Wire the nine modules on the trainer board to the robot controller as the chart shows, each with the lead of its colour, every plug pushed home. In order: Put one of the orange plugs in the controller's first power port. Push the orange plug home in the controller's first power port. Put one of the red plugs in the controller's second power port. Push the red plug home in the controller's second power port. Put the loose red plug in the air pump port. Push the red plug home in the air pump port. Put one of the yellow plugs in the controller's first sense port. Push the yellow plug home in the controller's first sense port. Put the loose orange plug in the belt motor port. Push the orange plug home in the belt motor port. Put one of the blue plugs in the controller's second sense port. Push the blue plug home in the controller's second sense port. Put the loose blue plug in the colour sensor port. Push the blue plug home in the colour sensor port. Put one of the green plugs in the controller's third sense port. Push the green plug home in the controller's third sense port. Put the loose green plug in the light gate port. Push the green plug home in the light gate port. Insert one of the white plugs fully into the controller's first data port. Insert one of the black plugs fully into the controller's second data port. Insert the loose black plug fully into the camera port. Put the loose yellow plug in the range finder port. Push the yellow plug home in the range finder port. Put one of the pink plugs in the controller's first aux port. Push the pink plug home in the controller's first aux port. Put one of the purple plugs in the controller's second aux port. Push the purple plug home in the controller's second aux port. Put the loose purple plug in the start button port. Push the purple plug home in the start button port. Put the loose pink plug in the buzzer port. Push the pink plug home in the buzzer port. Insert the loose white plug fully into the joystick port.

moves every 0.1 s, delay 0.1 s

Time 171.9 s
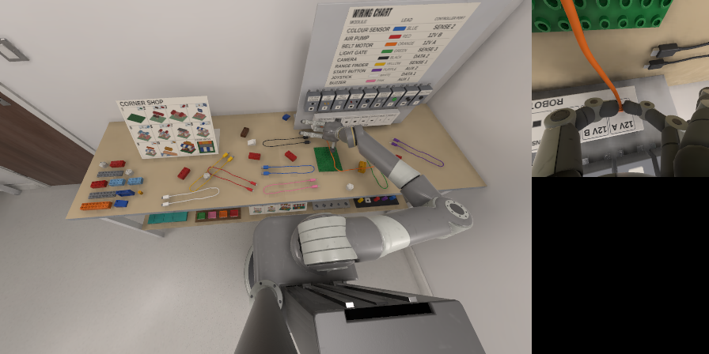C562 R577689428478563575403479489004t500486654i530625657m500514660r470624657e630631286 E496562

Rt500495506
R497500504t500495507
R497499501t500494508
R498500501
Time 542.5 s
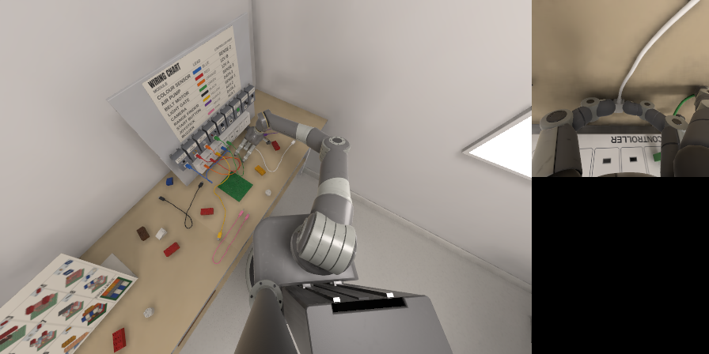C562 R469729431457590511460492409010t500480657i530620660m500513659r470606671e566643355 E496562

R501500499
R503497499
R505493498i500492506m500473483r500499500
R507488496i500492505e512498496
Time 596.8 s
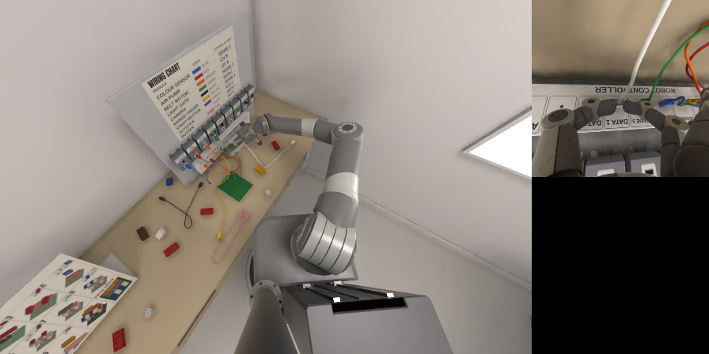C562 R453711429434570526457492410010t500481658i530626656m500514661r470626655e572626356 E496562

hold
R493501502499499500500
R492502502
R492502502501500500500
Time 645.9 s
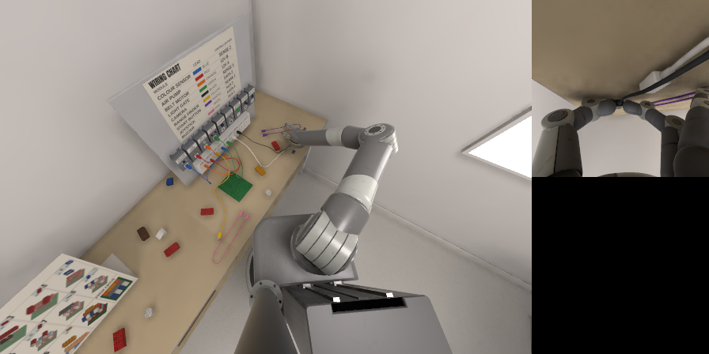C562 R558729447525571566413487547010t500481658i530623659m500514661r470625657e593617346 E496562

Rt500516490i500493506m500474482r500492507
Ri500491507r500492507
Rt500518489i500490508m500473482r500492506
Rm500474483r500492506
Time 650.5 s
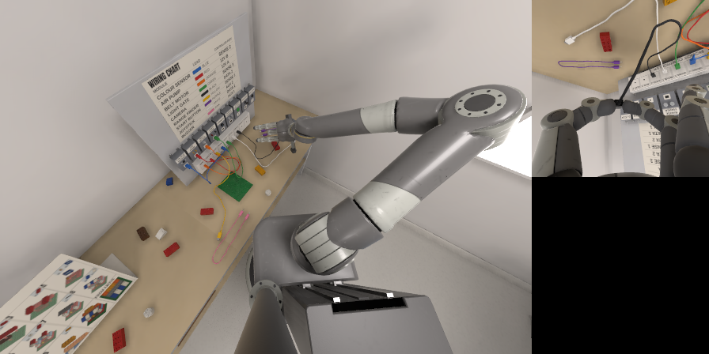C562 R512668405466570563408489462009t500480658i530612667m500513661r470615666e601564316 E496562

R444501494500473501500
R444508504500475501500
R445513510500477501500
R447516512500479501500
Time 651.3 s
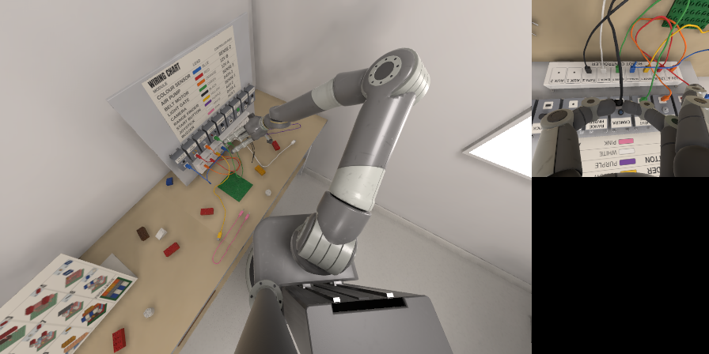C562 R466677408434569529451490413009t500480658i530612667m500513661r470615666e568561340 E496562

R471517512500494500500
R480515511
R485513510501500500500
R489510507501500500500
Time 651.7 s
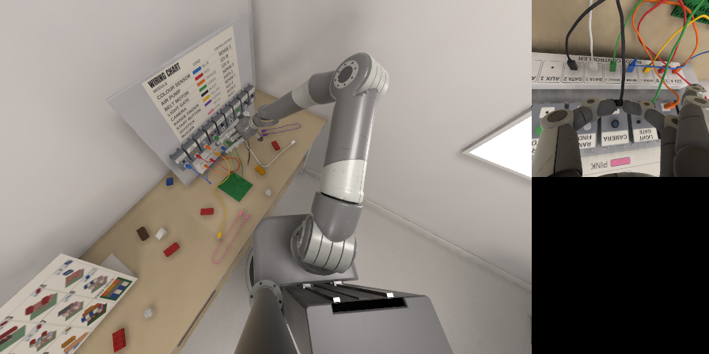C562 R454685413432570523459489410009t500480658i530612667m500513661r470615666e554567348 E496562

R493506505
R497503503
R499501501
hold
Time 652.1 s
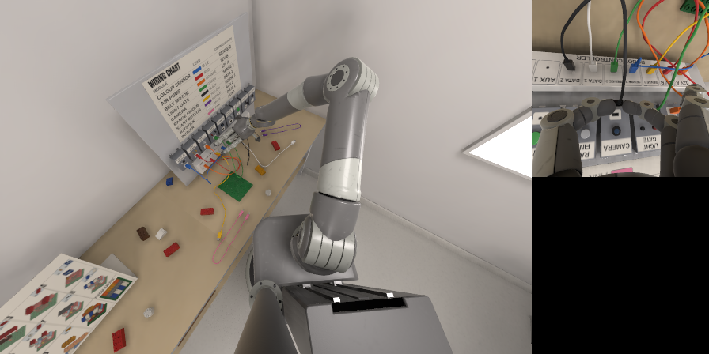C562 R451687415432569523459490409009t500480658i530612667m500513661r470615666e551571351 E496562

hold
R497496501499500500500
R494492503497499500500
R494492503
R495494502
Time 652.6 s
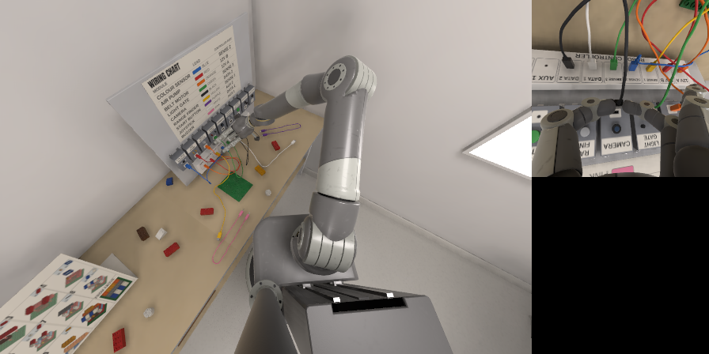C562 R450686416432570522459488409009t500480658i530612667m500513661r470615666e547569351 E496562

R497496503
R497498502
hold
hold
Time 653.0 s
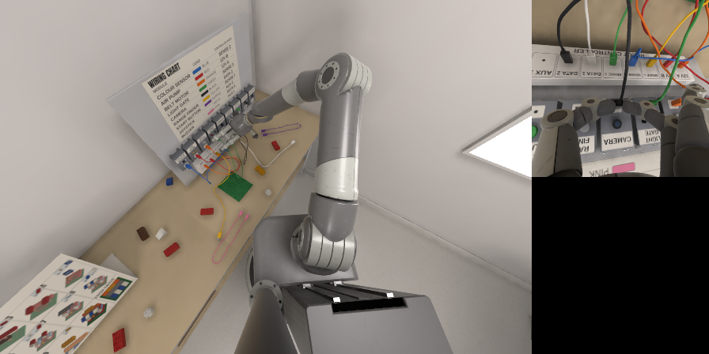C562 R448684417432570521460488409009t500480658i530612667m500513661r470615666e545568350 E496562

hold
hold
R500500500
hold
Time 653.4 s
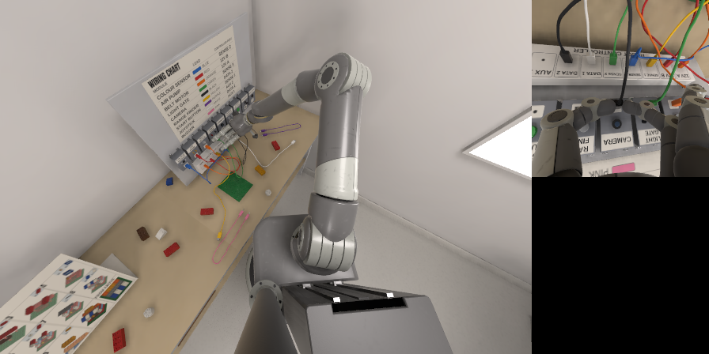C562 R448684417432570521460488409009t500480658i530612667m500513661r470615666e545568350 E496562

hold
R500500500501500501500
R500500501501500502500
R499499501
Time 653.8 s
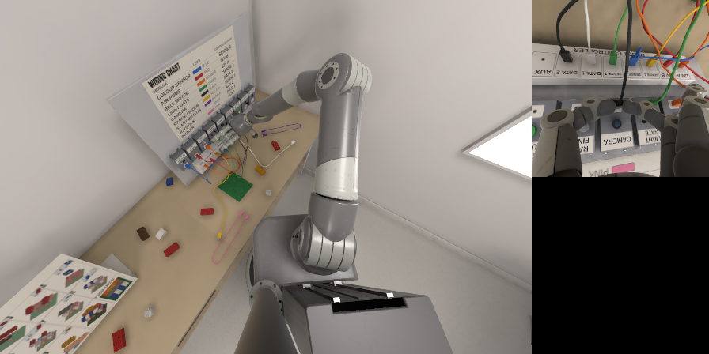C562 R448684417431569521460488409009t500480658i530612667m500513661r470615666e546568351 E496562

hold
R498500500
hold
R499500501
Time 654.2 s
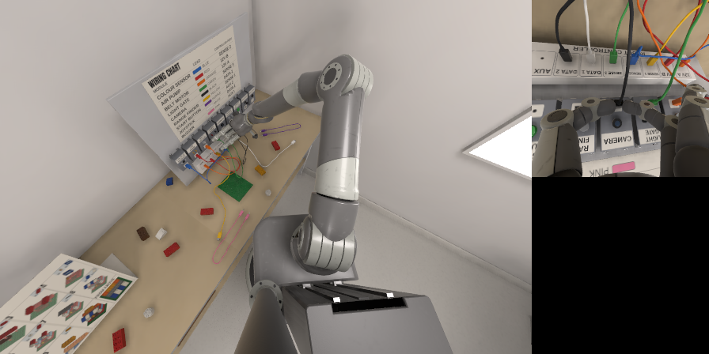C562 R447684417431569522460488409009t500481658i530612667m500513661r470615666e546569351 E496562

R499500502
R498500501501500499500
hold
R498500500500500501500
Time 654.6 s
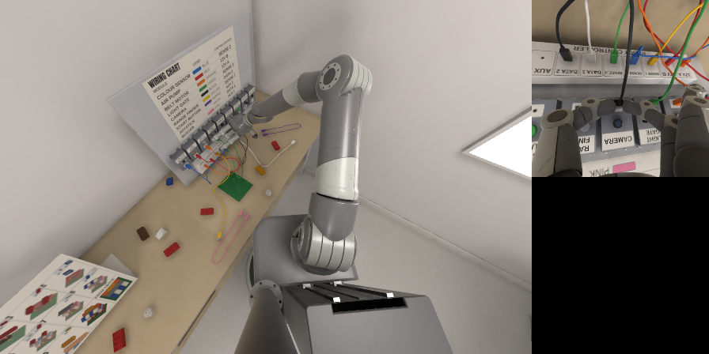C562 R447684418431569522460488409009t500481658i530612667m500513661r470615666e546569351 E496562

R497500500498500502500
hold
R497500501501499499500
hold
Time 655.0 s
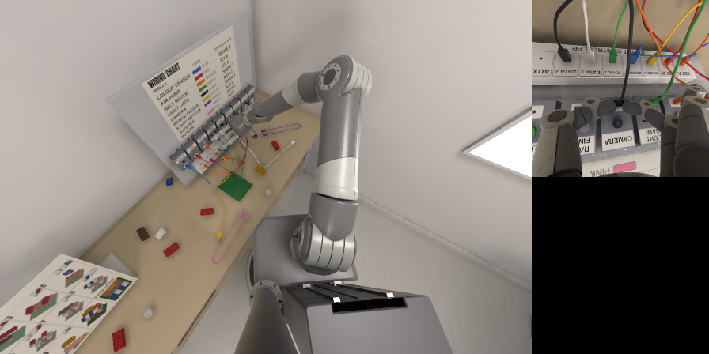C562 R447684418430568521460487409009t500481658i530612667m500514661r470615666e546570351 E496562

hold
hold
hold
R497501501498500501500
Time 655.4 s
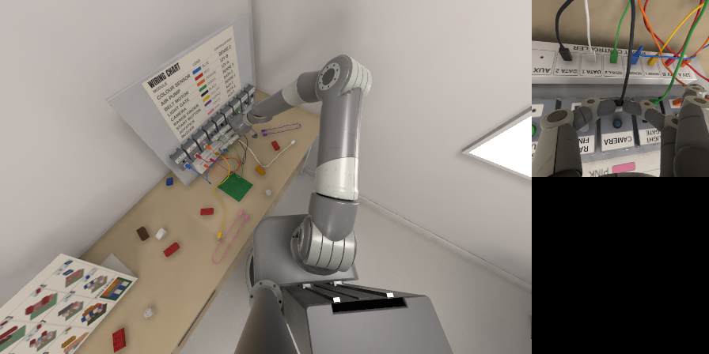C562 R447684418431569521460488409009t500481657i530612667m500514661r470615666e545569351 E496562

R497501501498500502500
R496501501501500500500
R495501500504500497500
R495500500502500498500
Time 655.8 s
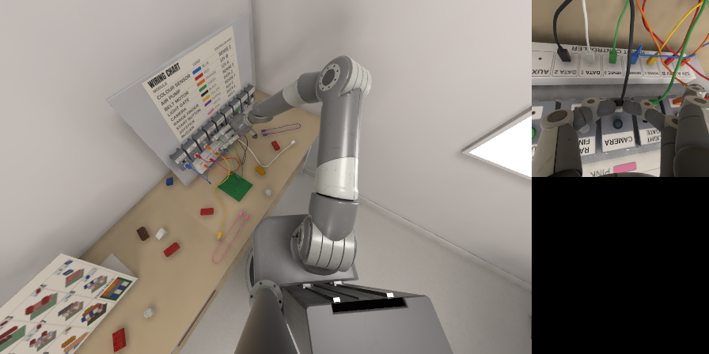C562 R447684418430568521460487409010t500481657i530612667m500514661r470615666e546570351 E496562

R495500501498500501500
hold
hold
Ri500506495r500506495
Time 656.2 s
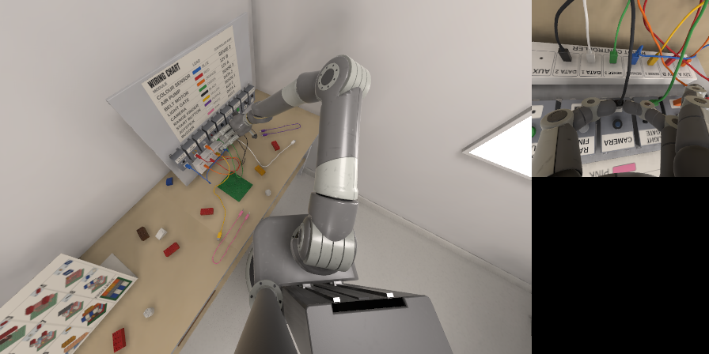C562 R446684418430569521460487409010t500481657i530612667m500514661r470615666e545569351 E496562

hold
Rr500506495
R497500501499499501500r500506495
R499499501497498502500r500506495
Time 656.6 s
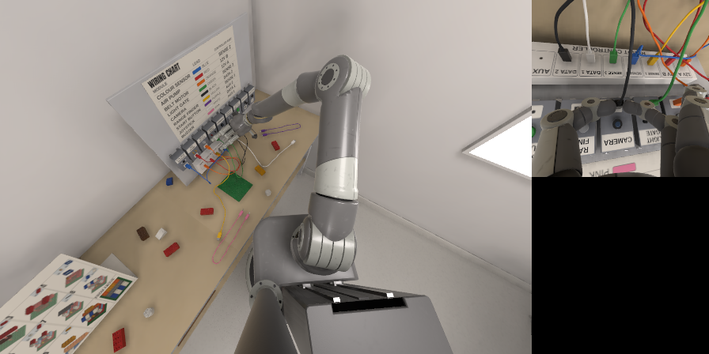C562 R447684418430568521460487409010t500481657i530612667m500514661r470617663e545570351 E496562

Ri500506495r500506495
R500500500
R499500500
R499501501
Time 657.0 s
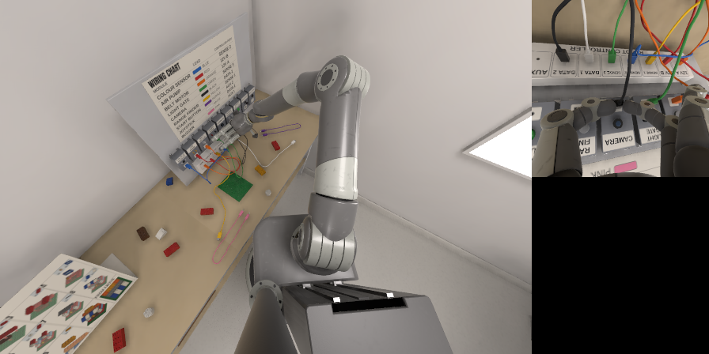C562 R447684418429568519461484409010t500481657i530613667m500514661r470623658e545570351 E496562

hold
R498500500498500501500
R497500500500500500500
R497500500503500499500
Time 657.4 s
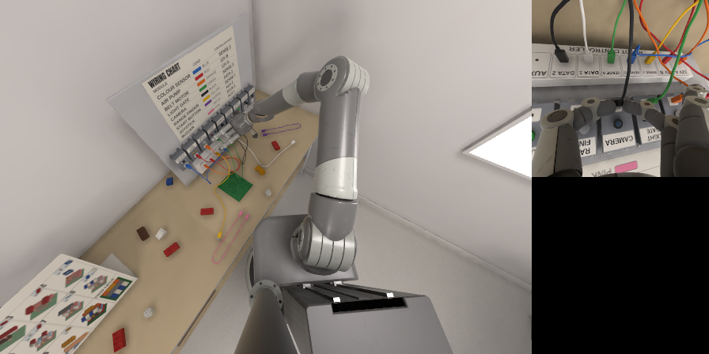C562 R447684418429568518462483409010t500481657i530613667m500514661r470624658e545570352 E496562

R497500501501500500500
R496500501498500501500
R496500501
R496500502501500500500
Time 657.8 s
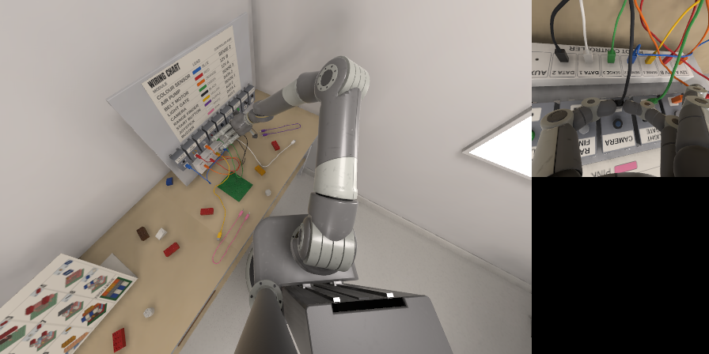C562 R446684418428567518461483409010t500481657i530613667m500514661r470624658e545570352 E496562

hold
R496501501
hold
hold
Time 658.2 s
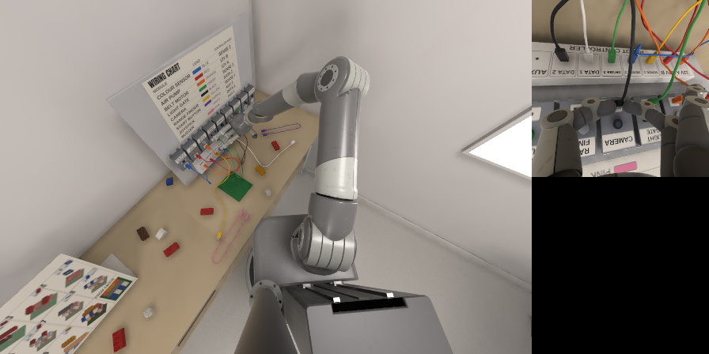C562 R446684418429567519461484409010t500481657i530613667m500514661r470624658e545571352 E496562

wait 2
R496500502499499500500
R495500502498499500500
R494500502500500500500
R494500502502500499500
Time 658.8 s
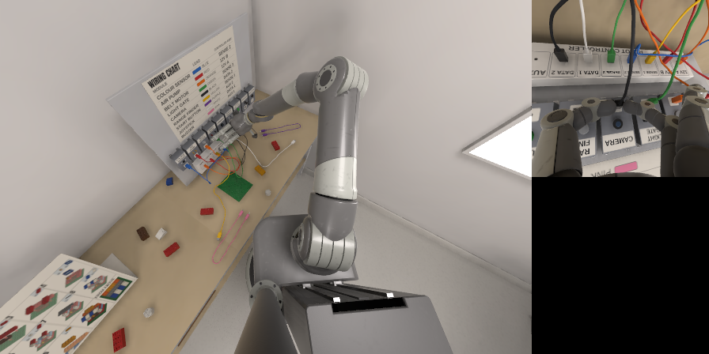C562 R446684418428568517462483409010t500481656i530613667m500514661r470624658e544570352 E496562

R494501502501500499500
R493501503499500501500
hold
R492500503501499499500
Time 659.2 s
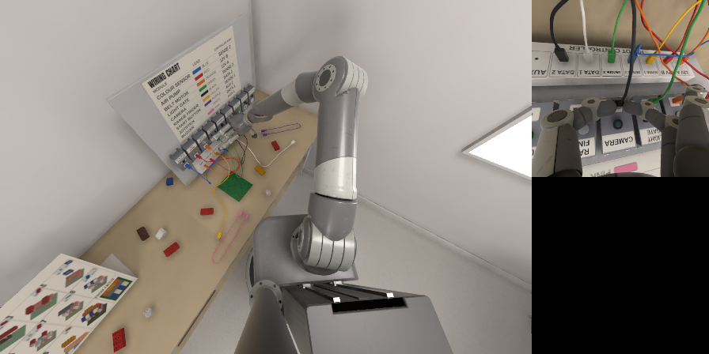C562 R446684418428567518461484409010t500482656i530613667m500515661r470624658e544571352 E496562

hold
hold
R493501502500500500500i500506495r500503497
hold
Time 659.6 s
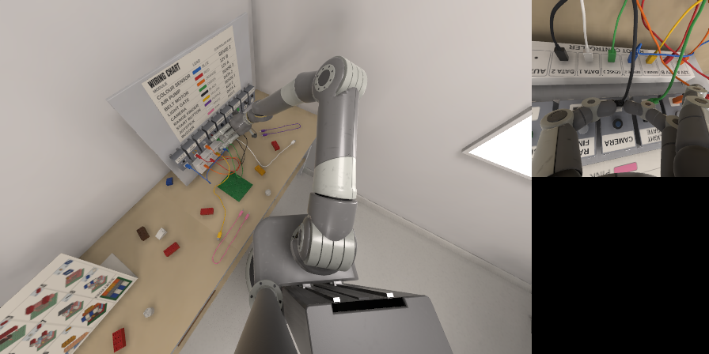C562 R446684419429568518462484409010t500482656i530613667m500515661r470624658e543570352 E496562

hold
R493501503i500506495r500503497
R494502504499500501500
R494502504500500500500i500506495
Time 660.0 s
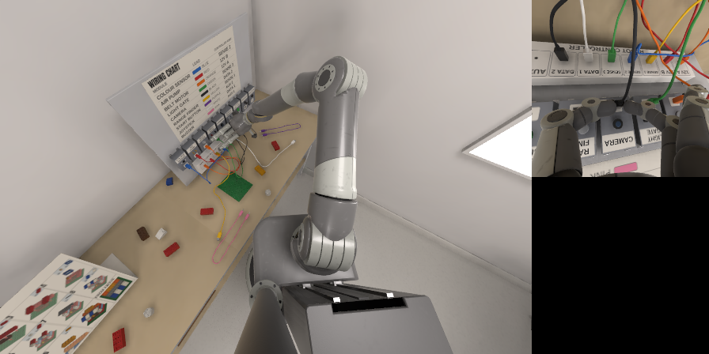C562 R446684418429568519461484409010t500482656i530614666m500515661r470624657e543570352 E496562

R494501504501500499500
R493501504
R495501503500500500500
R495501502
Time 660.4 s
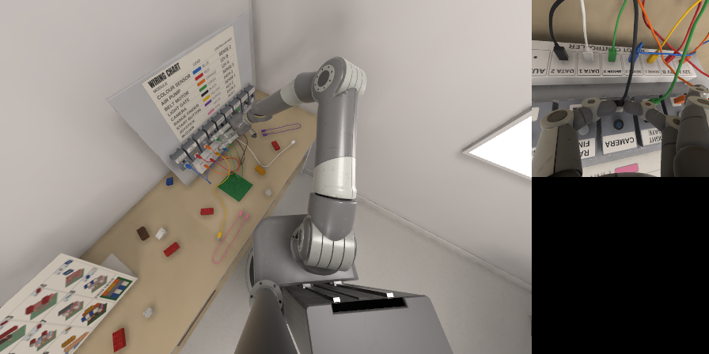C562 R445684419429568519461484409010t500482656i530616665m500515661r470625657e543571352 E496562

R496501503499500500500
R495501502
hold
hold
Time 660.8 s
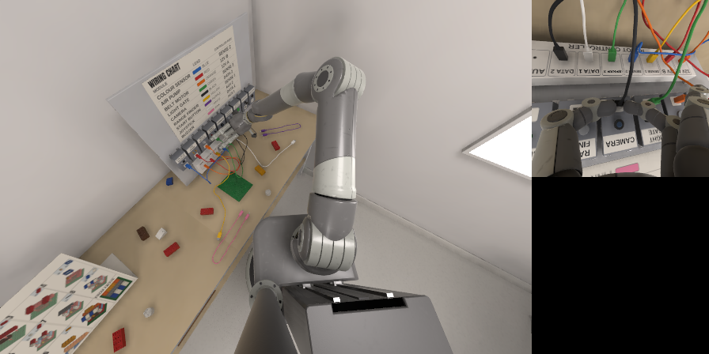C562 R445684419428568518461484409010t500482656i530616665m500515661r470625657e543571352 E496562

R497501501t500506498m500488495r500502498
R498501500t500502499i500502499m500496498r500501499
R499501500t500499500i500501500m500501500r500501500
Rt500498500m500502500
R500501501t500496500m500504500
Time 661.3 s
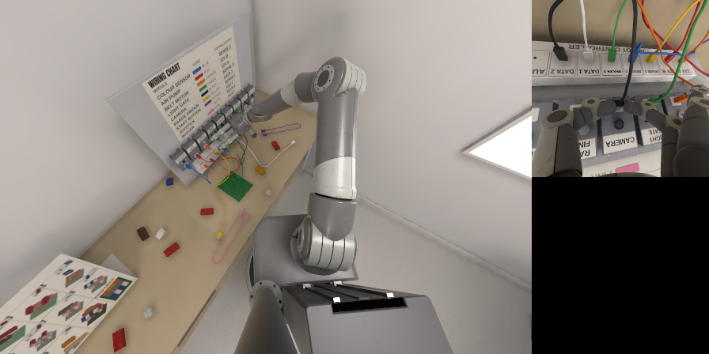C562 R445684419428568518461483409010t500481656i530617664m500515660r470625657e543571352 E496562

R501500501t500495500m500505500r500499502
R502500500502501501500t500494501i500505496m500508500r500499501
R504500498504503501500i500507494r500501500
R506502495505505502500m500504500
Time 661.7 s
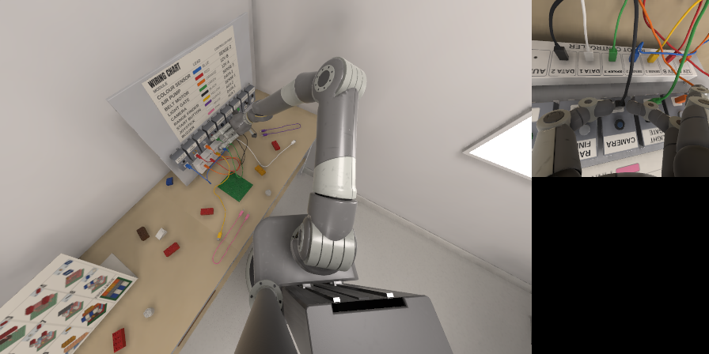C562 R446684419428567519461484409020t500477657i530616664m500520660r470624658e545571352 E496562

R506504493506505503500i500505495
R505506493506505502500
R504503496505504502500i500505496
R502500498503502501500
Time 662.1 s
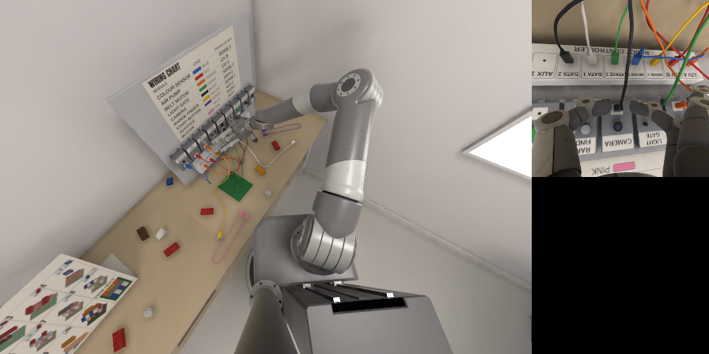C562 R448686417429563530455491411027t500474657i530619662m500524660r470625656e561581353 E496562

hold
Ri500504496
hold
Rt500504501m500495500
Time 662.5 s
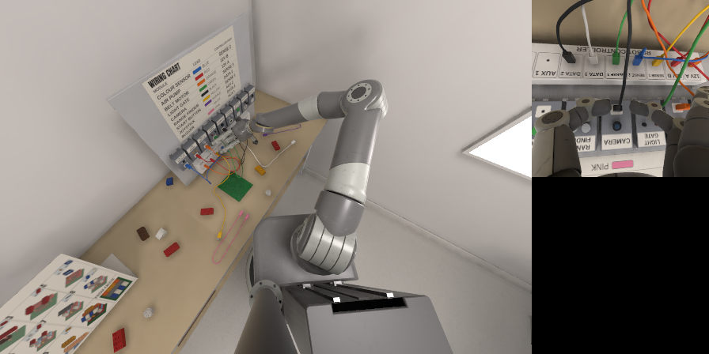C562 R449686416429562533453493412027t500474657i530622659m500524660r470625656e568586353 E496562

Rt500510501i500503497
Rt500505500m500495499
Rt500503500m500495500
Rt500502500m500495500
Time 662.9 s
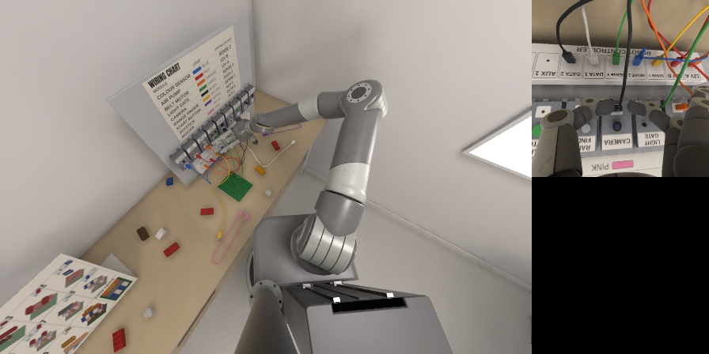C562 R449686416429562533453493412017t500480658i530621661m500520660r470625656e568586353 E496562

Rm500496500
Rt500504500
Rt500503498i500503497m500494497r500498502
Rt500502499i500504496m500499500r500499500
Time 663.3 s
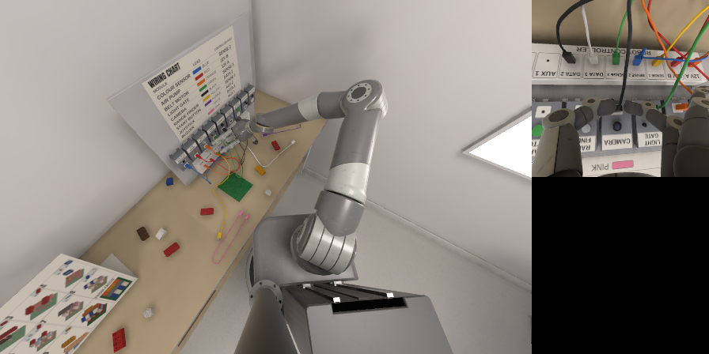C562 R449686416429562533453493412010t500482659i530621661m500515660r470625656e568586353 E496562

Rt500502498i500503497m500495498r500499501
Rt500500501i500505496m500502501r500501499
Rm500502501
R499500500t500500501
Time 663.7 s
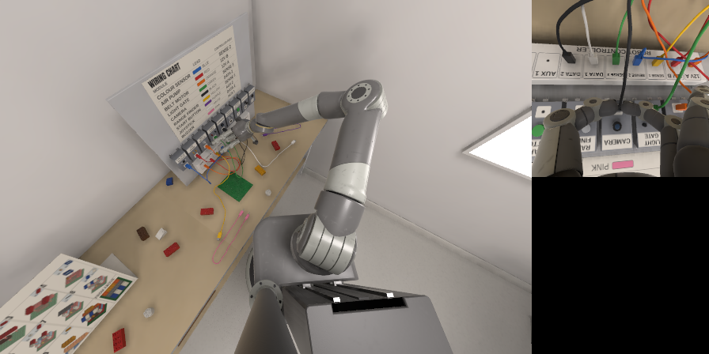C562 R449686416429562533453493412004t500484657i530620661m500511659r470623659e568586353 E496562

R497500501i500504496
R496500502i500503497
R496500503
R495500503
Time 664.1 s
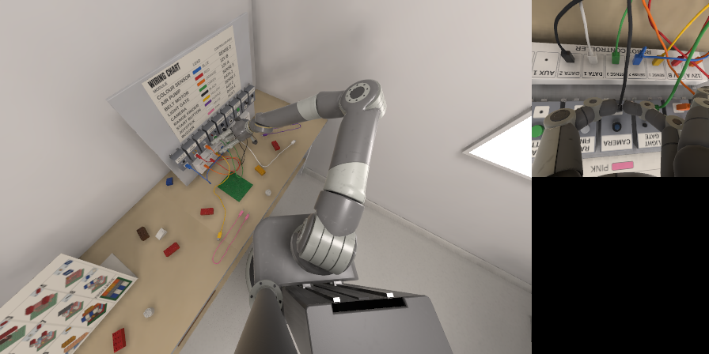C562 R448686417429562533453493412007t500484658i530622659m500514660r470623659e566586354 E496562

R494500504
R493499504
R491499504
R489499504t500498502
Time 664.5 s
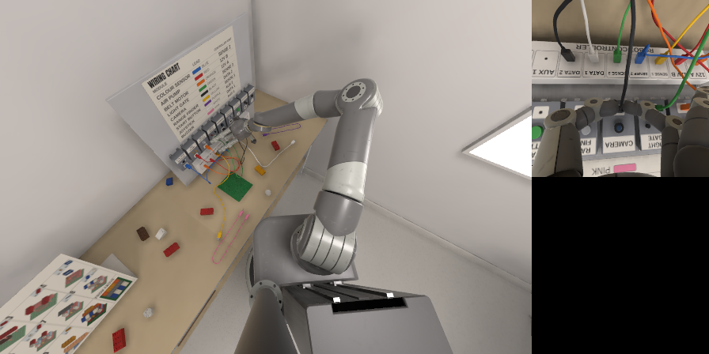C562 R446686419429562533453493412005t500485656i530622659m500514660r470623659e564586354 E496562

R489499504t500497503
Ri500502498r500502498
R493498501t500499502i500501499m500496499r500500499
R496498499t500501501i500497502m500492497r500496503
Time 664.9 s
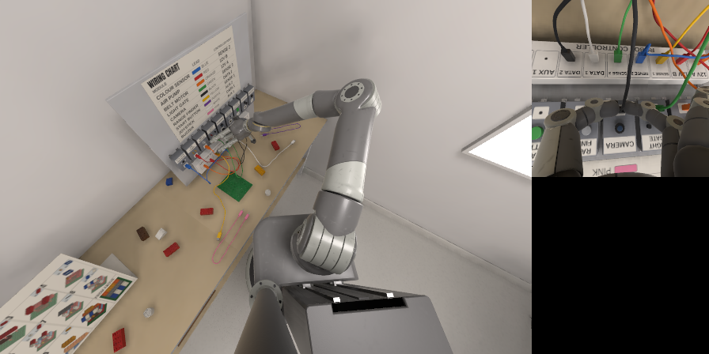C562 R445687419429562533452492412005t500486655i530622659m500514659r470623659e563586355 E496562

R497498498t500503500i500494505m500490496r500493505
Ri500493506m500492496r500494505
Rt500502501i500494504m500495498r500496503
R496499500i500495503m500497498r500498502
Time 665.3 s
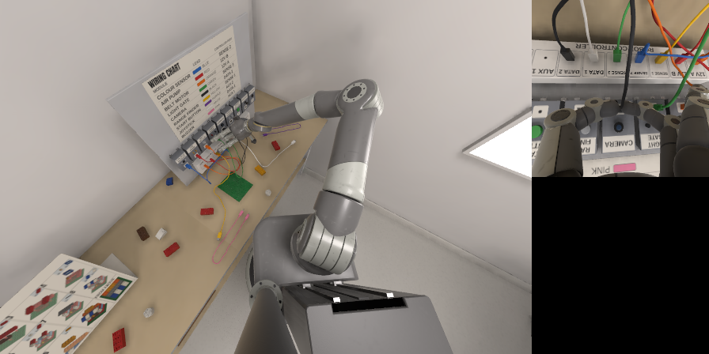C562 R446686418429562533452493412001t500486655i530613667m500511659r470611668e565586354 E496562

Rt500501501i500497502m500498499r500499501
Ri500497502m500499499r500501499
Rt500499502i500499500m500499500r500504497
R497499499i500502499m500499500r500505496
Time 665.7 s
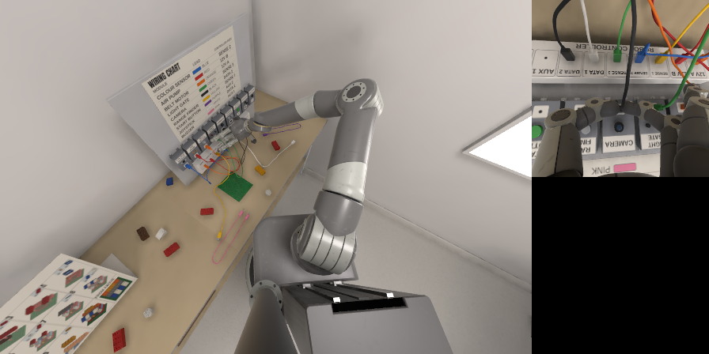C562 R446686418429562533453493412002t500486655i530608670m500512659r470610669e564586354 E496562

R498497498t500495502i500507495m500503500r500507495
R503494496t500490503i500512491m500509500r500509492
R511487491t500488503i500507494m500512500r500510492
R522480485t500491501i500509493
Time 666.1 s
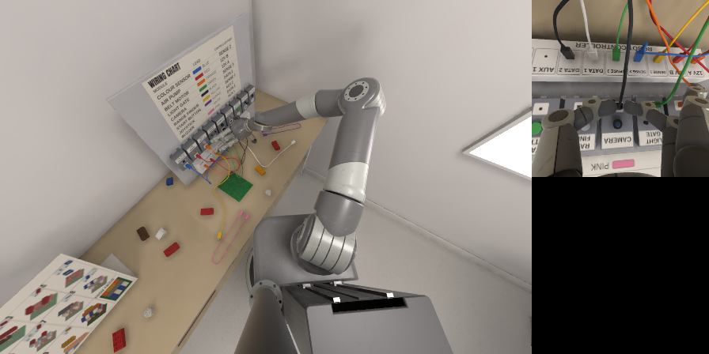C562 R448684417429562533453493412013t500480658i530614666m500517660r470619662e566585353 E496562

R532471479
R539466475500500501500i500505496
R544463471i500505495
R547463468i500504496
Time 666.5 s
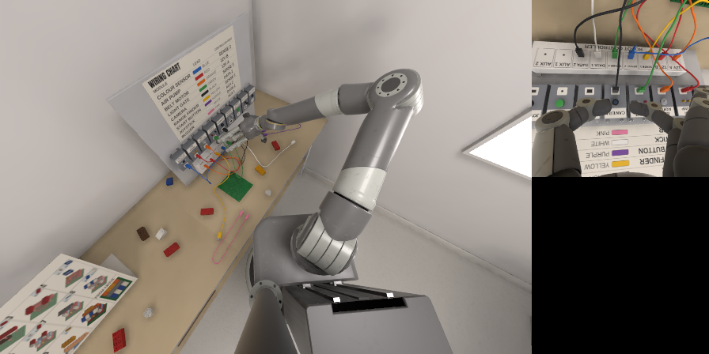C562 R462671408428561534452493412027t500474658i530621661m500524660r470625657e577573343 E496562

R548464466499499500500i500505496e517449445
R548466467i500503497
R544470471i500504496
R536476476499499501500i500502498
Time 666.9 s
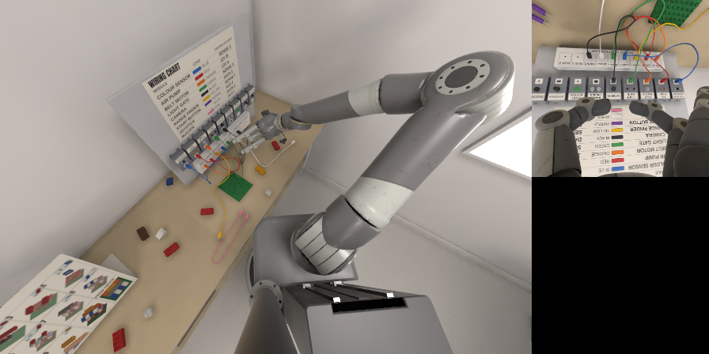C562 R484655394429561534452493412028t500473658i530623658m500524660r470625657e587552319 E496562

R525483483
R515490490
R507496496
hold
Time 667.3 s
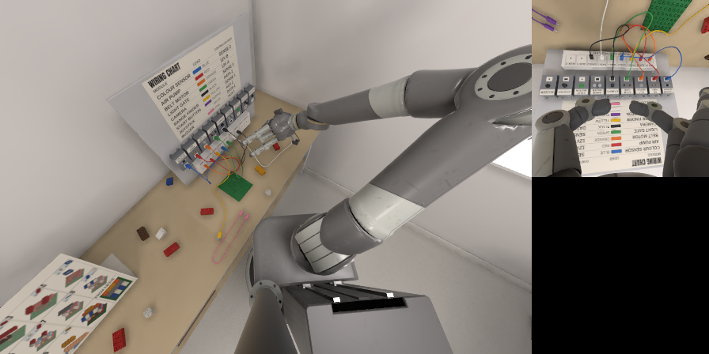C562 R494649387428561533453492412028t500473658i530625657m500524660r470625657e586542304 E496562

R500500500499500500500
hold
hold
B500500498
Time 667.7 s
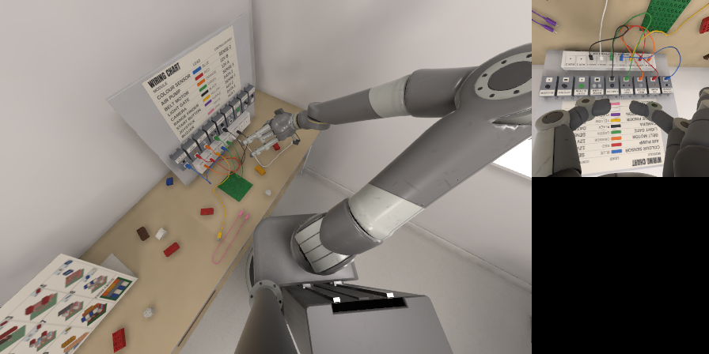C562 R494649387428561532453491412028t500473658i530625657m500524660r470625657e585541303 E496562

B500500491
B500500479
B500500466
B500500454
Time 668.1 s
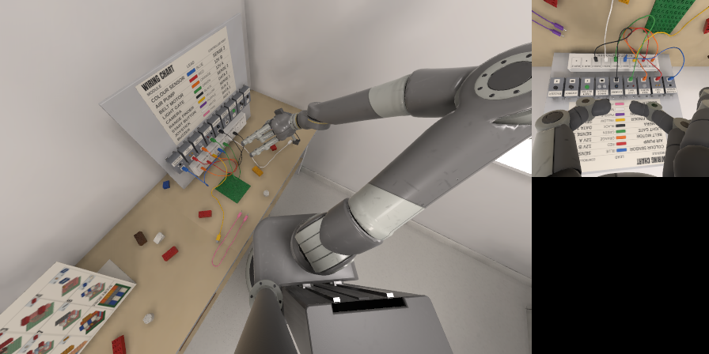C562 R494649387428562533453491412028t500473658i530625657m500524660r470625657e585541304 E496562

R502500501 B500500444
B500500437
B500500431
B500500426
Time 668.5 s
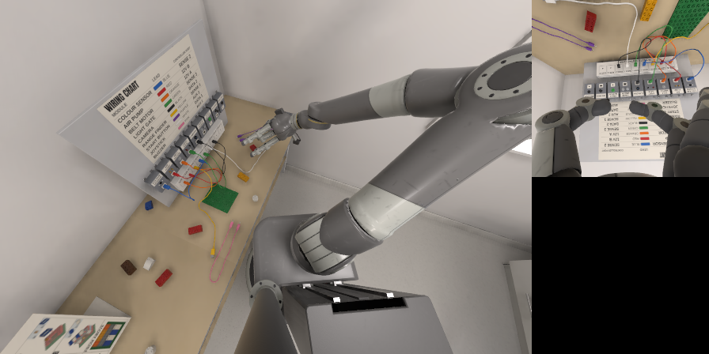C562 R494649387428562532453491412028t500473658i530625657m500524660r470625657e584541304 E496562

B501500425
B501500426
B500500430
B500500436
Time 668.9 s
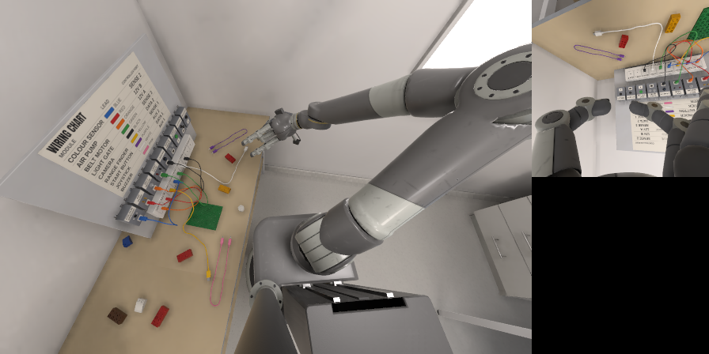C562 R494649387428561532453491412028t500473658i530625657m500524660r470625657e584541304 E496562

R500499499 B500500444
B500500453
R499500500 B501500465
B501500478
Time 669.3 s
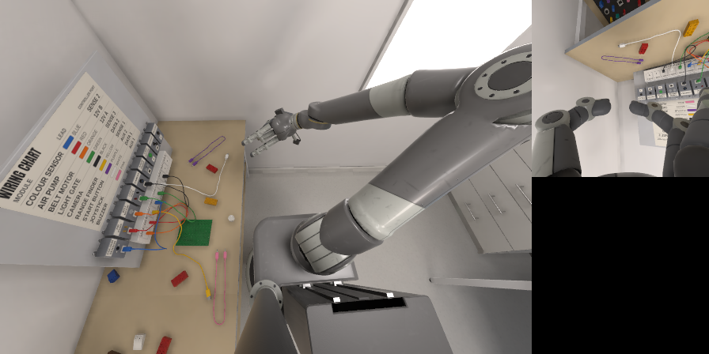C562 R494649387428561532453491412028t500473658i530625657m500524660r470625657e585541304 E496562

B501500490
R498500499 B506500499
B518500501
B532500500
